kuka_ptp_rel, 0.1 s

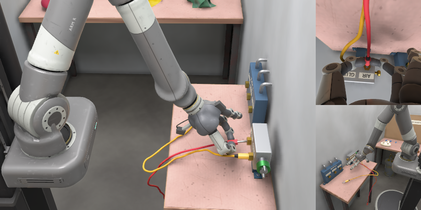R joints -51 28 -32 138 21 -20 -73, 568 114 74, 64 -5 -77, 4 100 -4, 8, tips 0 -19 158, 30 111 167, 0 13 160, -30 108 170. Torso joints 775. Camera 422 -754 969, -6 76 -65, 100 5 -4

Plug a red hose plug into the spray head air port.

PTP_REL {A1 0.08, A2 -0.13, A3 -0.13, A4 -0.24, A5 -0.22, A6 0.38, A7 -0.20}
GRIP(0.0)
SET_thumb({thumb_x 0.0, thumb_y -3.5, thumb_z 2.4})
SET_index({index_x 0.0, index_y -3.7, index_z 2.0})
SET_middle({middle_x 0.0, middle_y 4.1, middle_z 4.0})
SET_ring({ring_x 0.0, ring_y -1.7, ring_z 2.7})
